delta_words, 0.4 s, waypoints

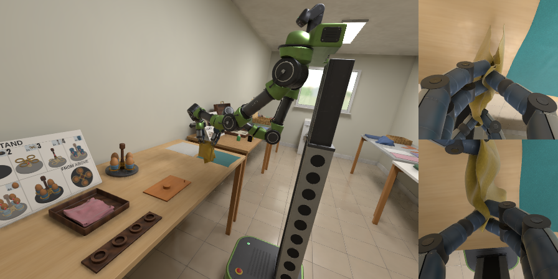R 71 385 1346, -20 97 9, 45 1 89, 0, tips 0 -11 146, 12 3 147, -12 2 147. L -9 389 1382, 21 97 -9, 38 1 93, 0, tips 0 5 145, 12 -6 147, -12 -4 148. Base. Camera 1381, 3 26 97, 99 -11 0

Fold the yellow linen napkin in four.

R right 3 down 36 near 4 tipaway 0t500512495i500490495m500490496 L down 35 near 3 tipaway 0t500489495i500510496m500511495 B500500500
